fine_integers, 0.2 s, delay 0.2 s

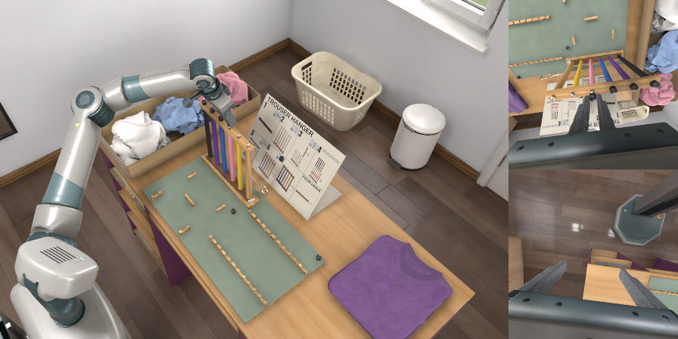R 332 -505 312, 0 0 -100, 0 100 0, 128. L 749 349 364, 34 0 -94, 0 100 0, 17. Base. Camera 143 -552 1442, 39 49 -78, 79 -62 0
33181,-50549,31217,-2,-31395,-31,12800,74879,34872,36362,9,27968,-42,1673,0,0,0

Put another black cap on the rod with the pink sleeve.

33187,-50541,31219,-2,-31395,-19,12800,74852,34910,35903,0,27962,-51,0,3,-6,-4
